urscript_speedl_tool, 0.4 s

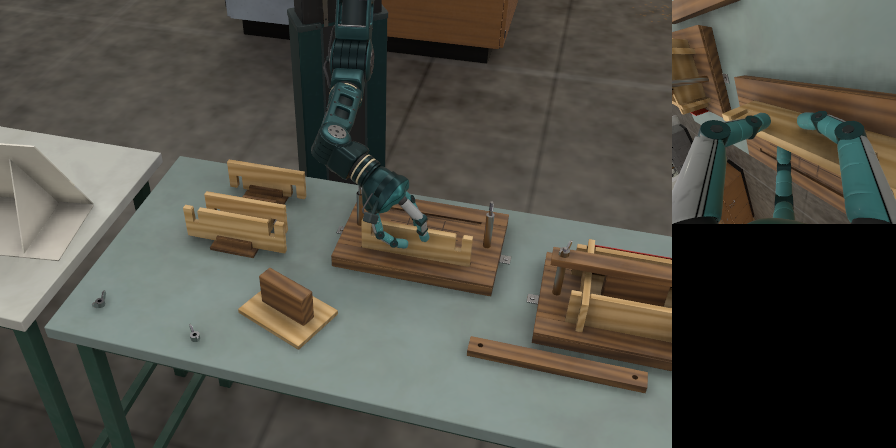R 126 1040 1218, 52 84 -14, -55 46 70, 38, tips 0 -27 152, 23 13 152, -24 14 152. Base. Camera 1133, -2 64 77, 100 3 0

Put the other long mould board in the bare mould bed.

speedl(in_tool([0.033, 0.027, -0.139, -0.50, 0.25, -0.10]), a=5)
rq_move(185)
set_thumb([0.000, 0.000, 0.000])
set_index([0.000, 0.000, 0.000])
set_middle([0.000, 0.000, 0.000])
set_base([0.000, 0.000, 0.000])
